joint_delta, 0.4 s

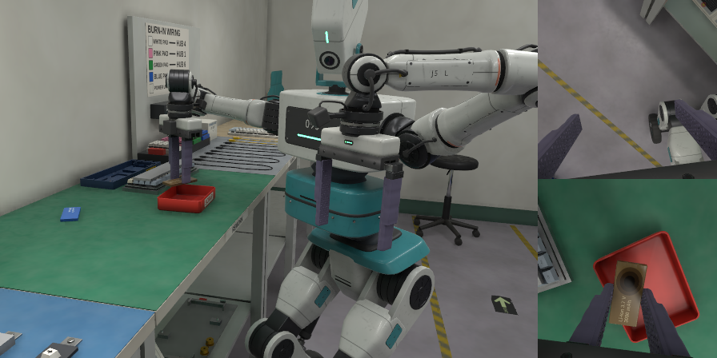R joints 100 74 -80 126 -76 105 46, 337 -311 71, 0 -1 -100, -15 99 -1, 39. L joints -19 121 33 115 121 -87 38, 367 328 123, 0 0 -100, 0 -100 0, 128. Torso joints 205. Base. Camera 966 826 403, -62 -74 -25, -77 63 3

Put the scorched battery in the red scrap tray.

R490460497528504477615490 B500500500
